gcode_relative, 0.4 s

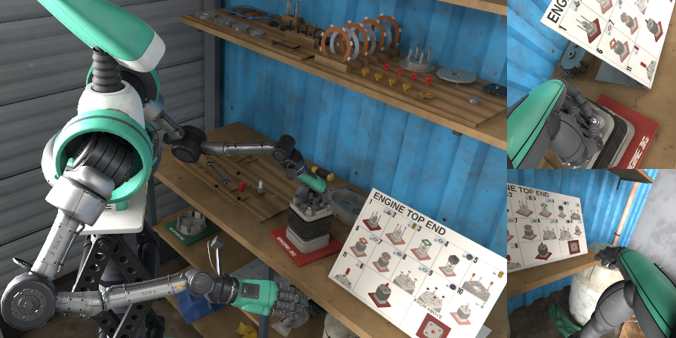R 383 -293 165, 51 29 -81, 84 -38 39, 96, tips 15 -21 118, 21 115 119, 4 116 120, -12 116 116, -28 111 97. L 543 69 167, -6 -1 -100, -99 13 5, 4, tips 18 -32 107, 18 -59 108, 7 -43 68, -10 -41 60, -21 -40 55. Base. Camera 184 -1098 1038, 13 84 -52, 99 -12 5

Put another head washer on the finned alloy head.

T1 G91 G1 X0.0 Y0.0 Z0.0 A0.0 B0.0 C0.0 S95.6
T2 G91 G1 X0.0 Y0.0 Z0.0 A0.0 B0.0 C0.0 S9.5
T2 M100 (thumb) -0.5 5.5 0.5
T2 M100 (index) -0.6 -6.0 0.3
T2 M100 (middle) 0.0 0.5 1.4
T2 M100 (ring) 0.1 0.2 1.5
T2 M100 (little) -0.4 -0.9 1.1
